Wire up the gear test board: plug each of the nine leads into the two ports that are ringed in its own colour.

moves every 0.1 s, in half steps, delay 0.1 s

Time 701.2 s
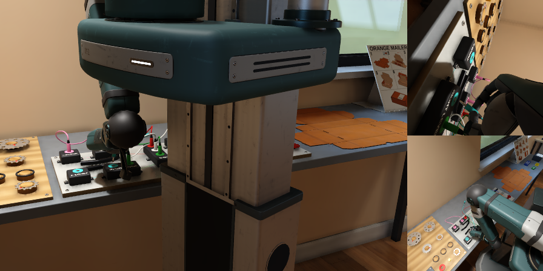C518 R450590493522550584404498527000t518537606i519555607m507545563e449481479

hold
hold
hold
hold
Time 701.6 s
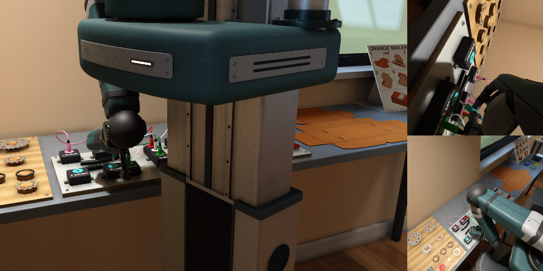C518 R450590493522550584404498527000t518537606i519555607m507545563e449481479

hold
hold
Rt501509497i503487489
hold
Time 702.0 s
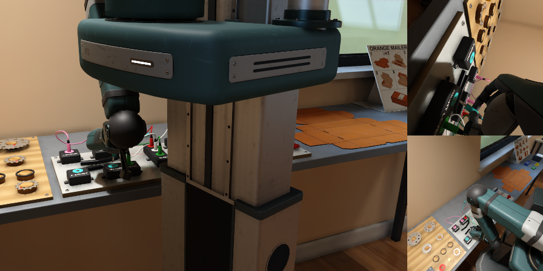C518 R450590493522550584404498527000t518537606i519555607m507545563e449481479

hold
hold
hold
hold
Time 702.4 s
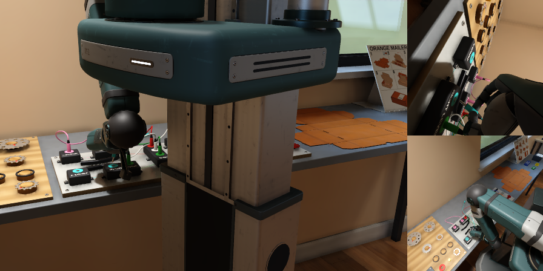C518 R450590493522550584404498527000t518536606i519554607m507545563e449481479

hold
hold
hold
hold
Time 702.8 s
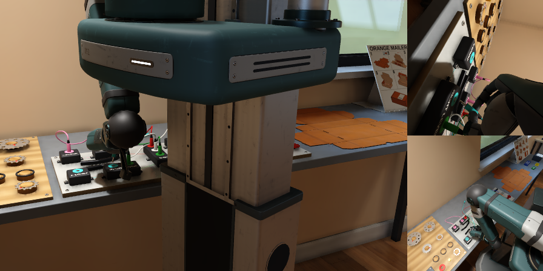C518 R450590493522550584404498527000t518536606i519554607m507545563e449481479

hold
R500506500
R499512501500500503500
R499512501
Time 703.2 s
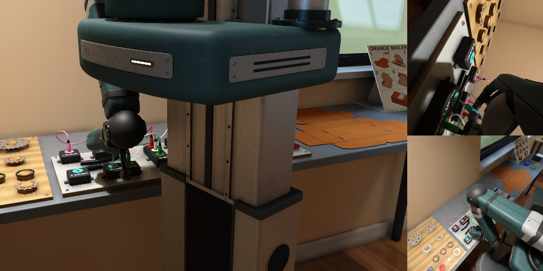C518 R450591493522550584404497527000t518536606i519554607m507545563e449483479

R500508500
R500504500500500500500
R500504500
R498504496
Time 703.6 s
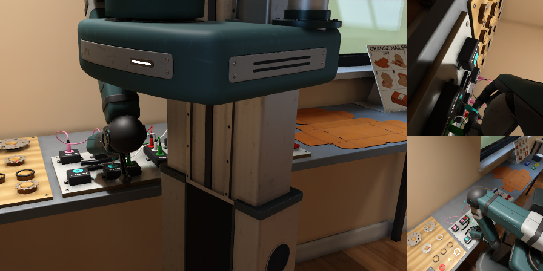C518 R450592493522550584404496528000t518536606i519554607m507545563e449484479

R498502490500498500500
R498500487
R496500489500498500500
R496502489500498500500
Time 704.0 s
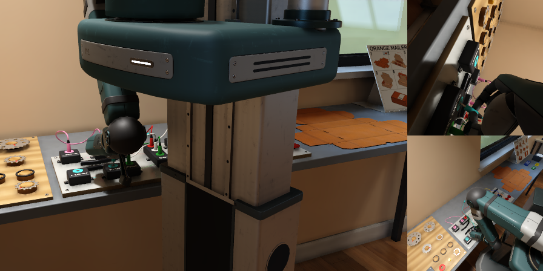C518 R449592492521550584404496527000t518536606i519554607m507545563e448485479

R498502490500498500500
R498504490
R499504492497500500500t501511495
R502504494490502502500
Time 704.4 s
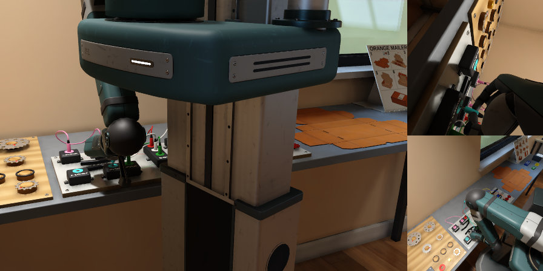C518 R449593490520550584403496525000t518536607i519554607m507545563e447486478

R503504497482506505500
R503502503475512507500
R503502505472512507500
R501502501489504504500
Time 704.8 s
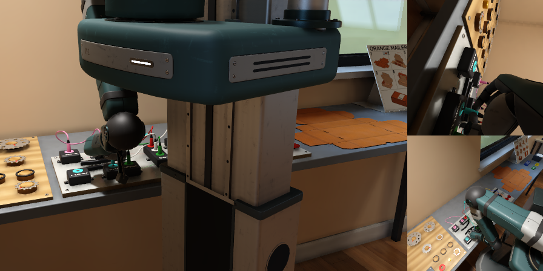C518 R449594490522562575405496531000t518536607i519555607m507545563e448478479

R498502496504496498500
R498502496504498498500
R500502500493502502500
R501502501493504502500
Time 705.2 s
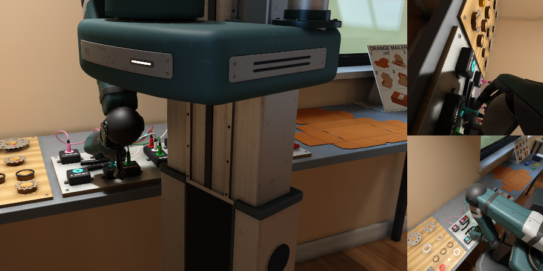C518 R449594490523564574405496532000t517536607i519555607m507545563e448478479

hold
hold
hold
hold
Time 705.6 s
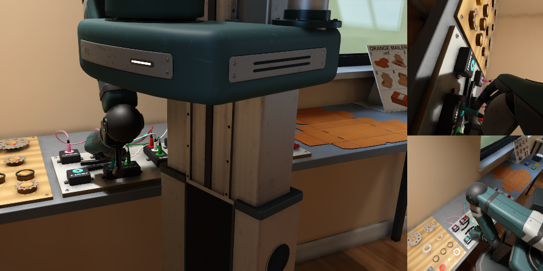C518 R449594490523566572406497533000t517536607i519555607m507545563e448478479

hold
R500500500500500500500
hold
hold
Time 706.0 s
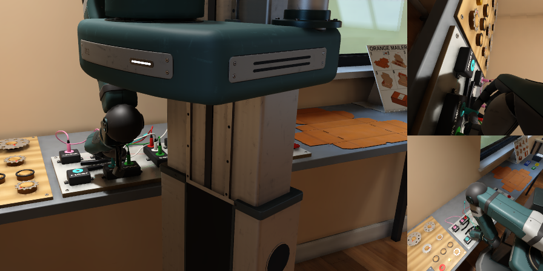C518 R449594490523566572406497533000t517536607i519555607m507545563e448478479

R501502501481512510500t501507497i502492495
R502500504462526519500t500501499i500498499
R502494504451536526500t500498500i499502500
R502486504451542526500t500495501i498503500
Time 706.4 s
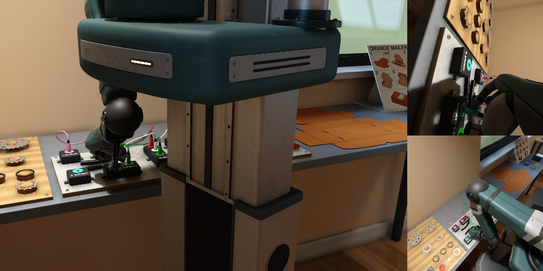C518 R449595490524579556411495545000t517535607i519555607m507545563e450467479

R500482506457538521500i499503500
R502482504468530515500t500498500i500502500
R500490503483516507500t500501499i500503500m500499505
Rt500506499i500496501m500499511
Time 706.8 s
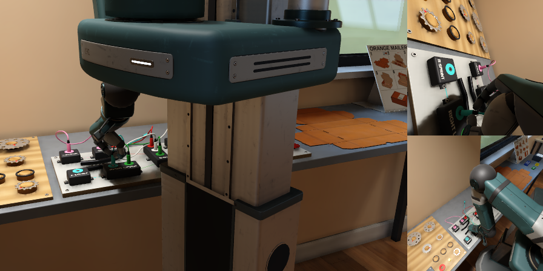C518 R449592489523594526425500567005t517531608i518558607m507545563e454455477

hold
R500500500500500500500t500505499
Ri501494499
Rt500498499i500498499
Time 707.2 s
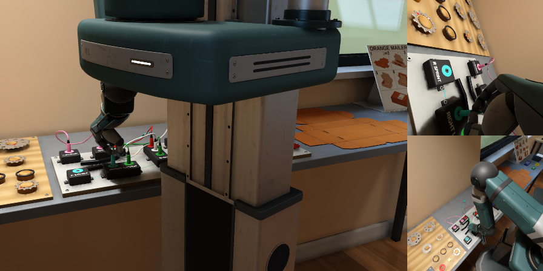C518 R449592490523594525426500567000t517537607i519555609m507543573e454455477

Rt501506495i502491494m500500499
Rt503515490i504484488m500500497
Rt503519488i504481486
Rt503520488m500500497
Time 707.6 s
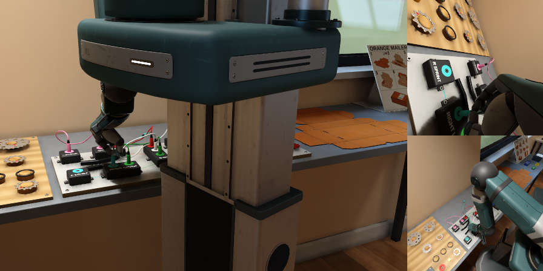C518 R449592490523594525426500567000t518536606i519554608m507543572e454455477

R497504497t503520487i505480485m500500497
R497508495500498500500t503521486i505479484m500500497
R498514496m500500497
R500518497
